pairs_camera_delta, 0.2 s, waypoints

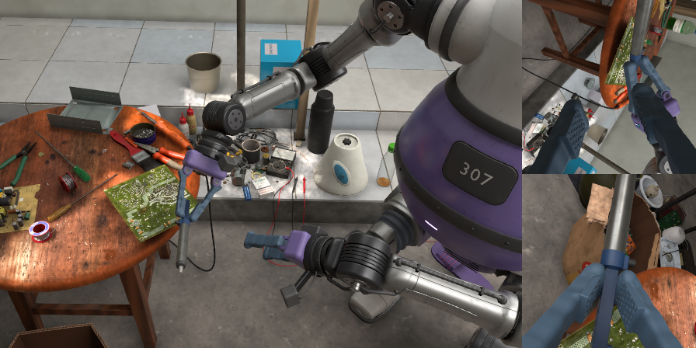R -148 79 1007, -35 93 -13, -88 -37 -31, 9. L 3 129 896, -72 -1 69, -60 -48 -64, 40. Camera 835, 3 -73 -69

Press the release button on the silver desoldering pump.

R: position x=-47 y=-11 z=+15 rotation rx=+0.4 ry=+7.3 rz=-0.7 grip=-9 | L: position x=-1 y=-2 z=-6 rotation rx=-1.5 ry=-4.1 rz=+2.9 grip=-1
